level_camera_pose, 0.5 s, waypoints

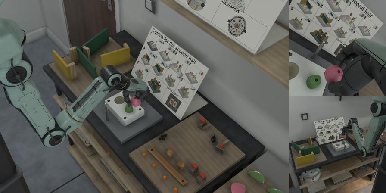R -44 1284 1192, 0 100 -1, 84 0 54, 44, tips 19 24 148, 31 87 150, 8 87 150, -13 52 68. Camera 1434, 0 73 69, 100 0 0
R489821548500600499584500554044t500500500i500500500m500500500r500500500

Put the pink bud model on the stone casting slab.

R471826566500600500580500560029t500511498i500495499m500495499
